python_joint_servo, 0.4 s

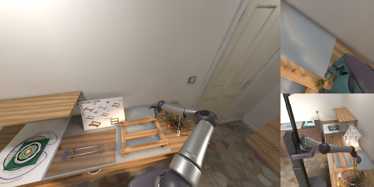R joints 52 78 61 81 89 -43 -140, 641 -149 100, -18 2 -98, 97 -13 -18, 14, tips 15 27 125, 15 67 125, 6 43 74, -10 40 66, -21 39 60. Torso joints 848. Base. Camera 28 136 888, 78 -15 -60, -19 -98 0
arm.servo_j([0.908, 1.361, 1.071, 1.412, 1.555, -0.746, -2.436])
arm.gripper.move(0.014)
arm.move_thumb(0.015, 0.027, 0.125)
arm.move_index(0.015, 0.067, 0.125)
arm.move_middle(0.006, 0.043, 0.074)
arm.move_ring(-0.010, 0.040, 0.066)
arm.move_little(-0.021, 0.039, 0.060)
torso.move(0.848)
base.move(0.000, 0.000, 0.000)

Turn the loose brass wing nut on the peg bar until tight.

arm.servo_j([0.794, 1.338, 0.974, 1.407, 1.406, -0.913, -1.700])
arm.move_thumb(0.015, 0.026, 0.125)
arm.move_middle(0.006, 0.044, 0.074)
arm.move_ring(-0.010, 0.041, 0.065)
arm.move_little(-0.022, 0.039, 0.059)
